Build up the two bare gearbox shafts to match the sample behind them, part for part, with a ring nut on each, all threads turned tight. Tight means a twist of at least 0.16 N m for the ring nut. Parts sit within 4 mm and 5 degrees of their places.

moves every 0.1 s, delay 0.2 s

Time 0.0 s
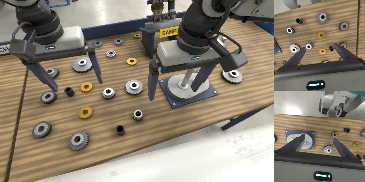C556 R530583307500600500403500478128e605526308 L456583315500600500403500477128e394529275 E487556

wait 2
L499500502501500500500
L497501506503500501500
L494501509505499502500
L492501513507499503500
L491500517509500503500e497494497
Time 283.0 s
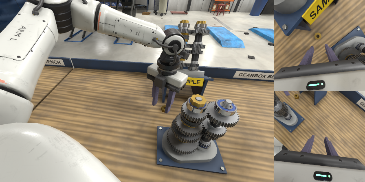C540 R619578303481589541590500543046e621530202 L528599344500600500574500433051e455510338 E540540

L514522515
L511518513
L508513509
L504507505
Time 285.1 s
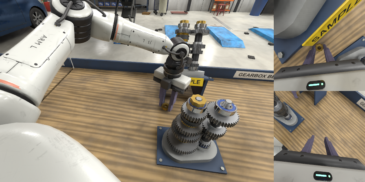C540 R619578303480589541590500543046e621530202 L535605352500600500574500433035e464515339 E540540

L510458478
L512458475500499500500
L513459475
L512458474
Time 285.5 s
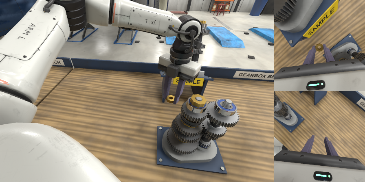C540 R619578303480589541590500543046e621529202 L538588346500600500574500433035e464507336 E540540

L512458474
L512459475e512479486
L513460474e513479484
L515462471500499500500
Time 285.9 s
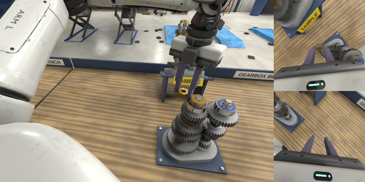C540 R619578303480589541590500543046e621529202 L543570335500600500575500433035e468498331 E540540

L517467467
L518475463
L519483460
L517492465
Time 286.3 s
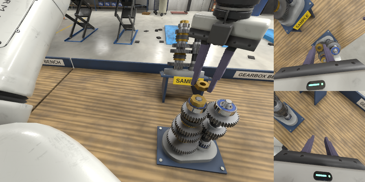C540 R619578303481589541590500543046e621530202 L549554322500600500575500434035e474490324 E540540

L513498474
L507500486499499500500
hold
hold
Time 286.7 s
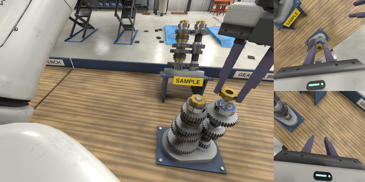C540 R619578303480589541590500543046e621530202 L556549308500600501575500434035e482487318 E540540

hold
hold
L500504501
L500508501
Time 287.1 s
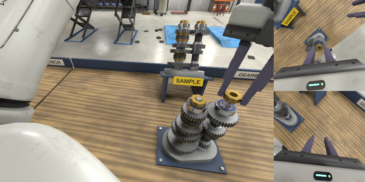C540 R619578303481589541590500543046e621530202 L557549306500600500576500435035e483487317 E540540

L500508501
L500507500
L500506500
L500506500
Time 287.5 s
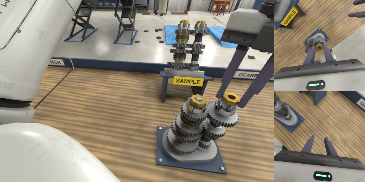C540 R619578303480589541590500543046e621530202 L557552307500600500576500435035e483488318 E540540

hold
hold
L501501501500522500500e500503503
L501501501500544500500
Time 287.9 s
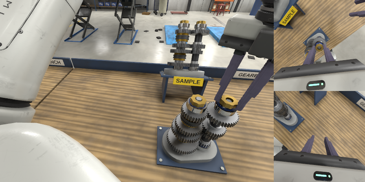C540 R619578303481589541590500543046e621530202 L557554307500600500576500435035e483488319 E540540

L501501501500552499500
L501501500500553499500
L501501500500553500500
L501501500500553500500e502510506
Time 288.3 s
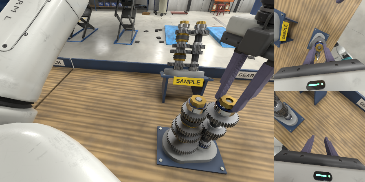C540 R619578303481589541590500543046e621530202 L557554307500600500534500406035e483492321 E540540

L501501500500553500500
L501501500500554500500
L501501500500554500500
L501501499499553500500
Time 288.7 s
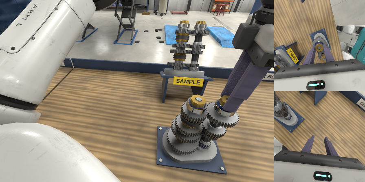C540 R619578303481589541590500543046e621530202 L557554307500600500457500410035e485496324 E540540

L501501499499553500500e502509504
L500501499500553500500
L500501499500553500500
L500501499500553500500
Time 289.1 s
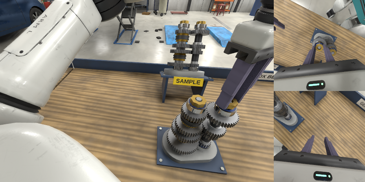C540 R619578303481589541590500543046e621530202 L557554307500600500405500468035e486501326 E540540

L500501499500553500500
L500501499500552500500e502505501
L500501499500552500500e499497499
L499501499500553501500
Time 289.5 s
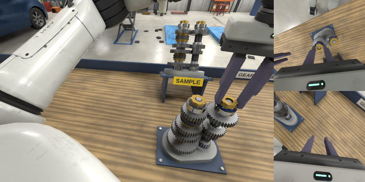C540 R619578303481589541590500543046e621530202 L557554307500600501411500545035e487505328 E540540

L499501499500553501500
L499501500500549501500e502507502
L499501500500531500500
hold
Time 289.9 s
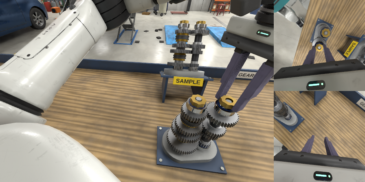C540 R619578303480589541590500543046e621530202 L557554307500600500469500595035e488506328 E540540

L499501500
hold
L500500500500500500500
hold
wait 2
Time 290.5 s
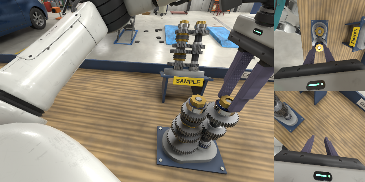C540 R619578303480589541590500543046e621530202 L557554307501600500497500600035e488507328 E540540

L500500500500500500510
L500500500500500500509
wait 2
L500500500500498500500
L499500500500482501500
L499501500500461501500
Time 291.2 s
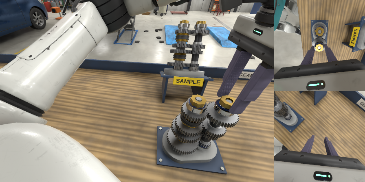C540 R619578303480589541590500543046e621530202 L557554307501600500496500600045e488507328 E540540

L500501500500450500500
L500500500500448500500
L500499500500448500500e496490497
L500500500500448500500
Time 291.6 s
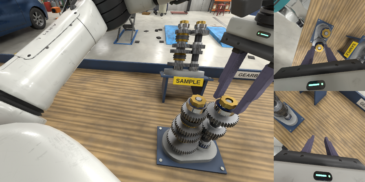C540 R619578303480589541590500543046e621530202 L557555307500600500451500587044e487506328 E540540

L500500500500448499500
L500500500500448500500e495489496
L500499500500448500500
L500499500500448500500
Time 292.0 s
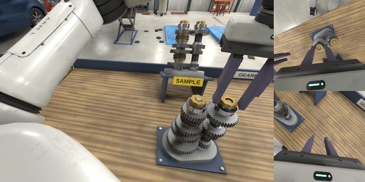C540 R619578303480589541590500543046e621530202 L557555307500600500404500526044e486502327 E540540

L500500500500447500500
L500500500500447500500e496489494
L500500499500448499500
L500499500500448499500
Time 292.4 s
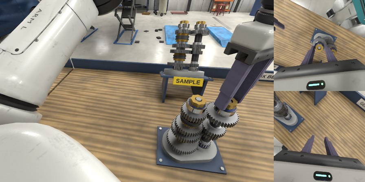C540 R619578303480589541590500543046e621530202 L557554307499600500414500450044e485497324 E540540

L500500500500448500500
L500500500500448500500e498487491
L500500500500448500500
L500499500500448500500
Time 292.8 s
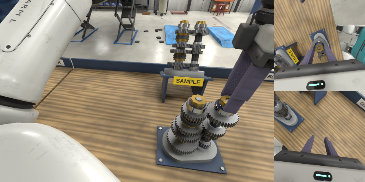C540 R619578303480589541590500543046e621530202 L557554307500600500475500403044e484492322 E540540

L500500500500448500500
L500500500500448500500e497486489
L500500500500448500500
L500499500500448500500
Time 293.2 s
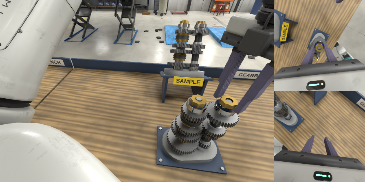C540 R619578303480589541590500543046e621530202 L557554307500600500551500414044e483487318 E540540

L500500500500448500500
L500500500500448500500
L500500500500448500500e500487483
L500499500501448500500
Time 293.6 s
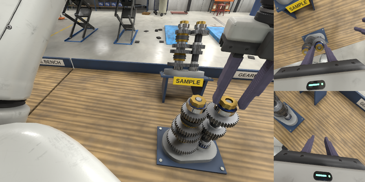C540 R619578303480589541590500543046e621530202 L557554307500600500597500475044e482482313 E540540

L500499500501447500500e501492488
L500500500500448500500
L500500501499448500500
L500500500500449500500
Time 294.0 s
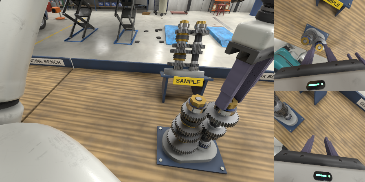C540 R619578303480589541590500543046e621530202 L557554307500600501585500552044e482477306 E540540

L500500499500466500500
L500500500500487500500
hold
L500500500500500500460
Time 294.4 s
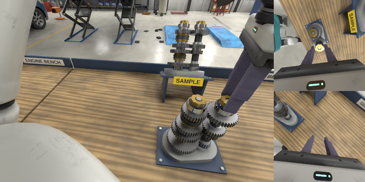C540 R619578303480589541590500543046e621530202 L557554307500600500532500595044e483474300 E540540

L500500500500500500460
L500500500500500500460
hold
L500500500500502500490
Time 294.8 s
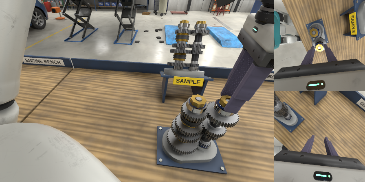C540 R619578303480589541590500543046e621530202 L557554307500600500531500595043e483474300 E540540

L500500500500518500490
L500500500500539500490
L500500500500551500500
L500500500500554500500
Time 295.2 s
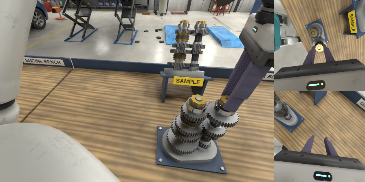C540 R619578303480589541590500543046e621530202 L557554307500600500541500591035e483474302 E540540

L500500500500554500500
L500500500500554500500
L500500500500553500500
L500500500500553500500
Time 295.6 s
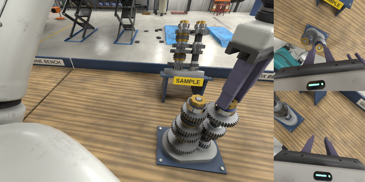C540 R619578303481589541590500543046e621530202 L557554307500600500594500534035e482479310 E540540

L500500500500554500500e501511512
L500500500500554500500
L500500500500554500500
L500500500500553500500
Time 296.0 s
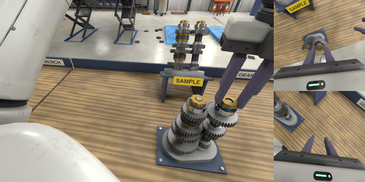C540 R619578303481589541590500543046e621530202 L557554307500600500585500447035e482486317 E540540

L500500500500553500500
L500500500500554500500e503510507
L500500500500554500500
L500500500500554500500
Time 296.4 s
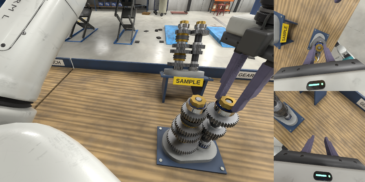C540 R619578303481589541590500543046e621530202 L557554307500600500520500402035e483492321 E540540

L500500500500554500500
L500500500500553500500
L500500500500553500500e503509504
L500500500500554500500
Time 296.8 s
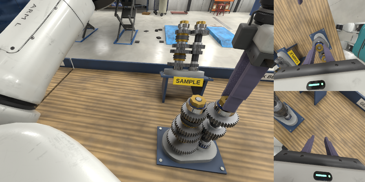C540 R619578303481589541590500543046e621530202 L557554307500600500451500413035e484496324 E540540

L500500500500554500500
L500500500500554500500
L500500500500554500500e503508503
L500500500500554500500
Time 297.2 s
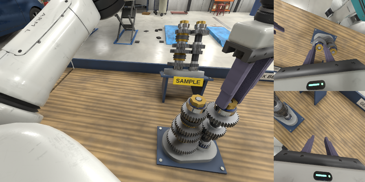C540 R619578303480589541590500543046e621530202 L557554307500600500401500485035e486502327 E540540

L500500500500554500500
L500500500500553500500
L500500500500553500500e500500500
L500500500500554500500e498496499
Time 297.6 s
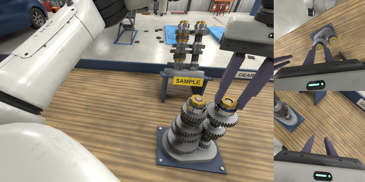C540 R619578303481589541590500543046e621530202 L557554307500600500416500554035e487505328 E540540

L500500500500554500500
L500500500500552500500
L500500500500536500500
hold
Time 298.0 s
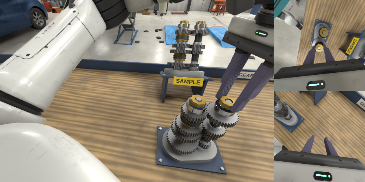C540 R619578303480589541590500543046e621530202 L557554307500600500490500599035e488507328 E540540

L500500500500503500500
hold
hold
L500500500500499500510
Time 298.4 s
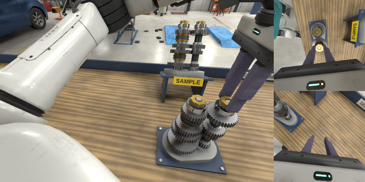C540 R619578303480589541590500543046e621530202 L557554307500600500512500599035e488507328 E540540

L500500500500500500509
hold
hold
hold
hold
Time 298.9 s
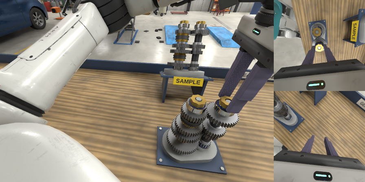C540 R619578303480589541590500543046e621530202 L557554307500600500513500599044e488507328 E540540

L500500500500498500500
L500500500500481500500
L500500500500460500500e496491498
L500500500500449500500
L500500500500447500500
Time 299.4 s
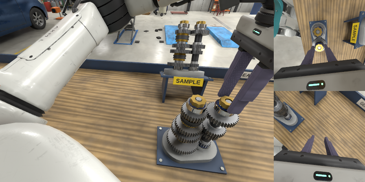C540 R619578303480589541590500543046e621530202 L557554307500600500501500600044e488507328 E540540

L500500500500446500500
L500500500500446500500e495489496
L500500500500446500500
L500499500500446500500
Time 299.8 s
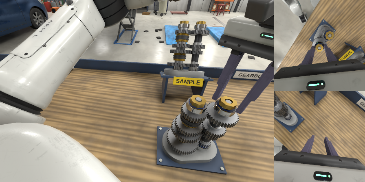C540 R619578303480589541590500543046e621530202 L557555307500600500430500571044e487503327 E540540

L500500500500447500500
L500500500500447499500
L500500500500446499500e495487494
L500500500500446500500
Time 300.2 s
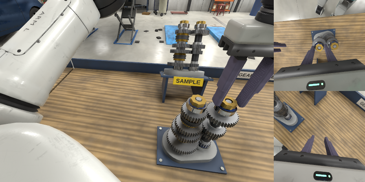C540 R619578303480589541590500543046e621530202 L557555307500600500401500488044e485498325 E540540

L500500500500446500500
L500500500500446500500
L499499500500447500500e497487492
L500499500500447500500
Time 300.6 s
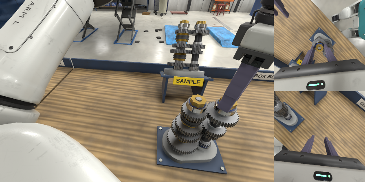C540 R619578303480589541590500543046e621530202 L557554307500600500433500426044e484494322 E540540

L500500500500446500500
L500501500500446500500
L500500500500446500500e497486488
L500500500500446500500
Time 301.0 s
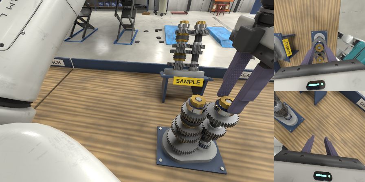C540 R619578303480589541590500543046e621530202 L557554307500600500508500400044e483489319 E540540

L501499500501447500500
L500500500500447500500
L500500500500446500500e499486485
L500500500500446500500
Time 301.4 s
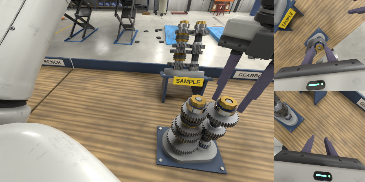C540 R619578303480589541590500543046e621530202 L557554307500600500578500437044e483483314 E540540

L500499499501447500500
L500500500500447500500e500494490
L500500500500446500500e500499498
L500500500500446500500
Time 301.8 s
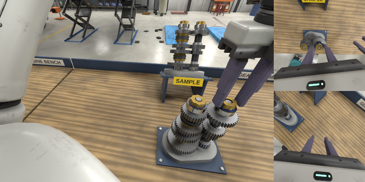C540 R619578303480589541590500543046e621530202 L557555307500600500599500513044e482478307 E540540

L500500500500447500500
L500500500500448500500
L500500500500464500500
L500500500500486500500
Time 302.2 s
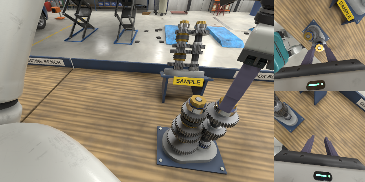C540 R619578303481589541590500543046e621530202 L557555307500600500559500581044e483475304 E540540

hold
L500500500500500500460
L500500500500500500460
L500500500500501500460
hold
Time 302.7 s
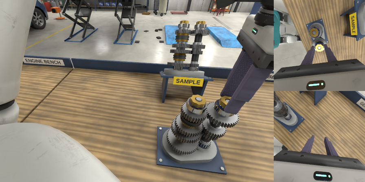C540 R619578303480589541590500543046e621530202 L557554307500600500530500595044e483474300 E540540

L500500500500500500465
hold
L500500500500501500500
L500500500500518500500
L500500500500540500500
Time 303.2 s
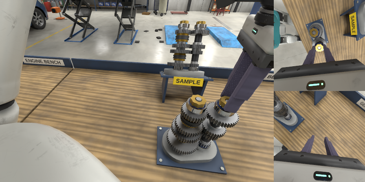C540 R619578303480589541590500543046e621530202 L557554307500600500531500595035e483474300 E540540

L500500500500551500500
L500500500500553500500
L500500500500554500500
L500500500500554500500
